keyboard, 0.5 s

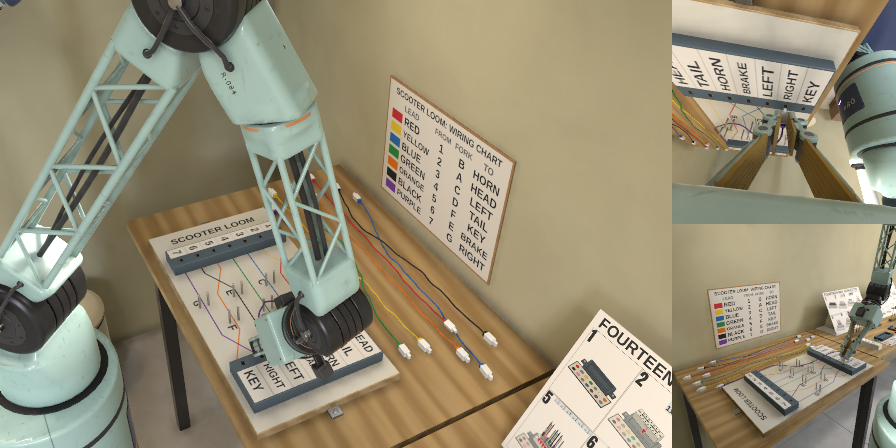R -97 936 896, -35 75 56, -86 -1 -52, 12. Camera 1029, 2 59 81, 100 -4 0

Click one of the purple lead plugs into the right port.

> d3 f1 s6 i8 e1 j4 x12
